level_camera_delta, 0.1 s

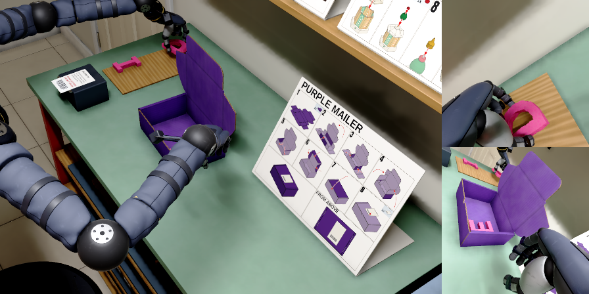R -41 1033 1118, 3 98 17, 18 -17 97, 24, tips 15 28 125, 21 66 125, 4 66 125, -12 67 121, -28 69 109. L -158 1117 1773, 0 100 1, -76 0 -65, 35, tips 21 -13 124, 13 -82 125, 6 -45 62, -10 -43 56, -22 -42 51. Base. Camera 1182, 0 67 75, 100 1 0

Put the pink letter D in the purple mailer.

R500500500t500501500i500500500m500500499r500500500l500500500 L496460486499502500485t498465491i506537491m500500500r500500500l501500500
